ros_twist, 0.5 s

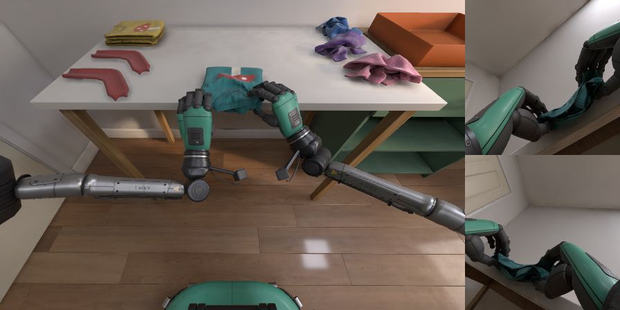R 619 -55 821, 74 65 -17, 12 11 99, 17, tips 15 29 124, 21 62 125, 4 59 125, -12 56 122, -28 61 109. L 612 65 818, 100 -1 -9, -9 1 -100, 12, tips 15 -32 125, 21 -59 125, 4 -59 126, -12 -59 122, -28 -61 109. Base. Head 0 32. Camera 247 0 1083, 59 0 -81, 0 -100 0

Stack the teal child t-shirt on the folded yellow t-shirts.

right_twist: {linear: {x: 0.001, y: 0.000, z: -0.004}, angular: {x: 0.00, y: 0.00, z: 0.00}}
right_gripper: {position: 0.000}
right_thumb: {thumb_x: 0.000, thumb_y: 0.015, thumb_z: 0.001}
right_index: {index_x: 0.000, index_y: -0.015, index_z: 0.001}
right_middle: {middle_x: 0.000, middle_y: -0.016, middle_z: 0.001}
right_ring: {ring_x: 0.000, ring_y: -0.013, ring_z: 0.000}
right_little: {little_x: 0.000, little_y: -0.019, little_z: 0.000}
left_twist: {linear: {x: -0.001, y: 0.000, z: -0.005}, angular: {x: 0.00, y: 0.00, z: 0.00}}
left_gripper: {position: 0.000}
left_thumb: {thumb_x: 0.000, thumb_y: -0.015, thumb_z: -0.001}
left_index: {index_x: 0.000, index_y: 0.017, index_z: -0.002}
left_middle: {middle_x: 0.000, middle_y: 0.017, middle_z: -0.001}
left_ring: {ring_x: 0.000, ring_y: 0.015, ring_z: 0.000}
left_little: {little_x: 0.001, little_y: 0.015, little_z: 0.000}
cmd_vel: {linear: {x: 0.000, y: 0.000}, angular: {z: 0.000}}
head: {pan: 0.00, tilt: 0.00}
